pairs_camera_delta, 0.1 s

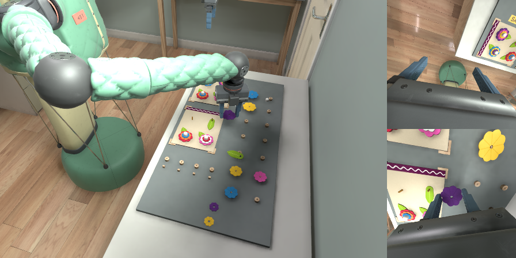R 133 -56 994, 1 69 72, 100 -7 6, 48. L 79 -494 1209, 0 69 72, -21 70 -68, 110. Camera 739, 0 -69 -72

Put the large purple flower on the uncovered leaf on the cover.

R: position x=-35 y=+12 z=-8 rotation rx=+0.3 ry=-0.6 rz=-0.2 | L: position x=+0 y=+0 z=+0
